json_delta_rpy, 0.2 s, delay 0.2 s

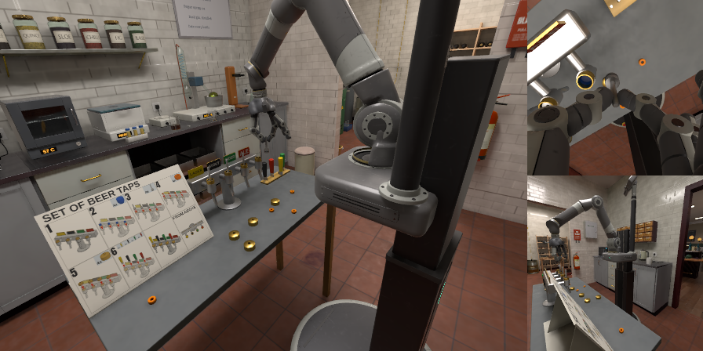R 577 -84 1084, -4 -7 -100, -53 -85 8, 3, tips 0 -14 176, 30 98 175, 0 12 178, -30 94 176. Base. Camera -190 668 1392, 66 -62 -42, -70 -71 -6

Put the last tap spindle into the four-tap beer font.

{"arm": {"position": {"x": 3.4, "y": 11.7, "z": -5.0}, "rotation": {"roll": 0.1, "pitch": 0.2, "yaw": 0.0}, "grip": 0.00}}
